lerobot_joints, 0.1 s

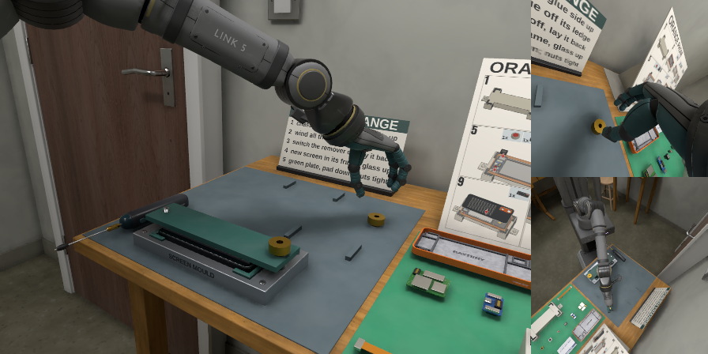R joints -8 54 -26 68 20 15 7, 704 -100 67, 19 -3 -98, 91 -38 19, 42, tips 13 12 104, 20 67 106, 5 67 105. Torso joints 514. Base. Camera 240 -469 286, 52 78 -34, 83 -55 2
{"j1.pos": -7.8, "j2.pos": 53.6, "j3.pos": -25.6, "j4.pos": 68.3, "j5.pos": 20.2, "j6.pos": 15.2, "j7.pos": 6.9, "grip.pos": 52, "thumb_x.pos": 12.5, "thumb_y.pos": 11.9, "thumb_z.pos": 104.2, "index_x.pos": 20.3, "index_y.pos": 66.8, "index_z.pos": 105.7, "middle_x.pos": 5.3, "middle_y.pos": 66.6, "middle_z.pos": 105.4, "t1.pos": 514.3, "forward.pos": 0.0, "left.pos": 0.0, "turn_left.pos": 0.0}

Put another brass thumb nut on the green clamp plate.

{"j1.pos": -6.1, "j2.pos": 57.8, "j3.pos": -25.8, "j4.pos": 61.1, "j5.pos": 20.0, "j6.pos": 22.5, "j7.pos": 7.6, "grip.pos": 53, "thumb_x.pos": 13.2, "thumb_y.pos": 11.8, "thumb_z.pos": 104.2, "index_x.pos": 20.4, "index_y.pos": 66.9, "index_z.pos": 105.7, "middle_x.pos": 5.3, "middle_y.pos": 67.3, "middle_z.pos": 105.5, "t1.pos": 514.2, "forward.pos": 0.0, "left.pos": -0.1, "turn_left.pos": 0.0}
